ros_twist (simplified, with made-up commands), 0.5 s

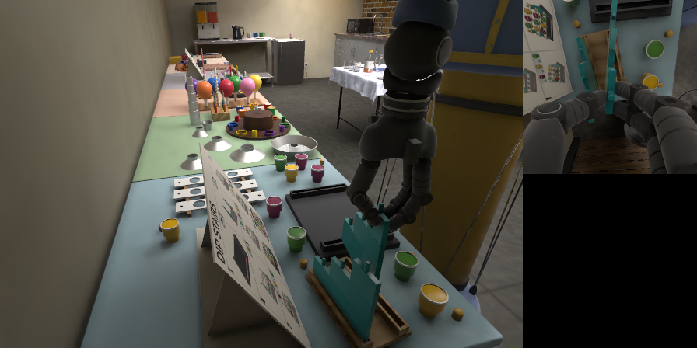R 726 116 234, 1 1 -100, -81 58 0, 5, tips 0 -14 176, 15 13 178, -15 13 177. Base. Camera 1147 303 543, -56 -68 -47, -76 65 -3

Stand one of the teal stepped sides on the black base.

twist: {linear: {x: -0.092, y: -0.172, z: 0.010}, angular: {x: 0.00, y: 0.02, z: -0.67}}
gripper: {position: 0.000}
thumb: {thumb_x: 0.000, thumb_y: 0.000, thumb_z: 0.000}
index: {index_x: 0.000, index_y: -0.003, index_z: -0.002}
middle: {middle_x: 0.000, middle_y: 0.000, middle_z: 0.000}
cmd_vel: {linear: {x: 0.000, y: 0.000}, angular: {z: 0.000}}
